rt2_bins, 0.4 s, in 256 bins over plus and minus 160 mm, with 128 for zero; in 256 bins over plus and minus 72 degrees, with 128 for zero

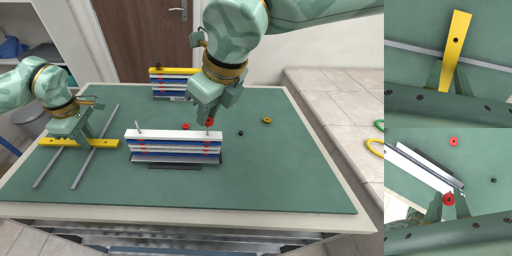R 448 -57 171, 16 12 -98, 63 -77 1, 23. L 511 287 34, 1 0 -100, -99 10 -1, 24. Base. Head -4 46. Camera 174 -5 425, 69 -5 -73, -7 -100 0

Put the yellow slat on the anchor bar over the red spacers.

0 129 129 113 128 128 128 214 128 128 128 128 128 128 220 128 128 128 128 128
